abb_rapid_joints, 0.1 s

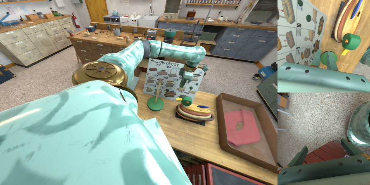R joints -39 0 8 105 19 -101 36, 16 -340 734, -37 -26 -89, 9 94 -31, 110. L joints 82 57 -87 80 116 -99 14, 502 399 1044, 0 0 -100, -64 -77 0, 20. Torso joints 447. Base. Head 69 48. Camera 62 73 1482, 24 62 -75, 93 -36 0
T_ROB_R: MoveAbsJ [-38.8,-0.1,8.2,104.6,18.8,-100.8,36.5], vmax, fine, tool0;
T_ROB_R: g_MoveTo 110.0;
T_ROB_L: MoveAbsJ [81.8,57.0,-87.1,80.5,115.8,-99.5,14.5], vmax, fine, tool0;
T_ROB_L: g_MoveTo 19.9;
Set_torso [446.8];
Set_base [0.0,0.0,0.0];
Set_head [69.2,48.4];

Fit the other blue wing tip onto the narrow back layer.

T_ROB_R: MoveAbsJ [-38.7,0.0,8.2,104.2,18.7,-100.6,36.5], vmax, fine, tool0;
T_ROB_L: MoveAbsJ [80.2,65.1,-88.0,81.2,115.3,-95.9,5.7], vmax, fine, tool0;
Set_torso [448.2];
Set_base [0.1,0.0,0.0];
